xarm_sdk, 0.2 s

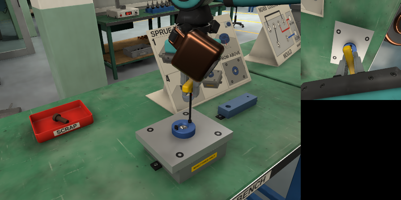R 682 52 180, 1 0 -100, -99 -14 -1, 15. Camera 457 479 422, 56 -68 -48, -79 -60 -7
arm.set_servo_cartesian([681.5, 52.1, 179.8, -179.7, 0.1, -82.1])
arm.set_gripper_position(116)

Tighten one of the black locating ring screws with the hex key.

arm.set_servo_cartesian([681.8, 52.3, 179.5, -179.7, 0.1, -48.9])
arm.set_gripper_position(0)
